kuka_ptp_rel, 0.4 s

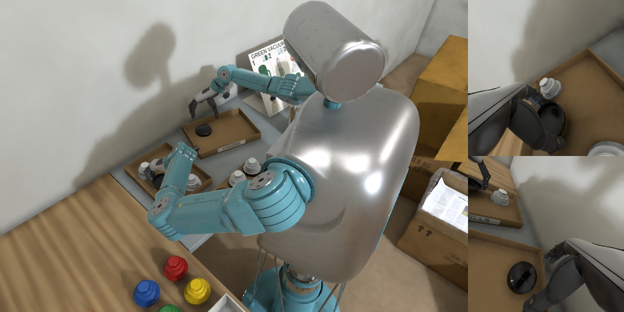R joints 56 24 -33 47 59 -58 -28, 639 -270 932, -3 4 -100, 87 49 0, 89, tips 16 -5 124, 21 98 125, 4 99 125. L joints 57 17 -78 77 15 -72 82, 564 86 886, 7 0 -100, -97 -23 -7, 69, tips 15 -6 124, 21 -89 125, 4 -90 125. Torso joints 399. Base. Camera -115 601 1796, 41 -59 -70, -83 -56 -1

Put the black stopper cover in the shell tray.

R: PTP_REL {A1 0.23, A2 -0.21, A3 0.00, A4 -0.62, A5 0.07, A6 0.10, A7 -0.33}
R: GRIP(88.7)
L: PTP_REL {A1 -1.27, A2 -1.40, A3 -0.54, A4 -3.65, A5 -1.87, A6 2.54, A7 0.56}
L: GRIP(54.2)
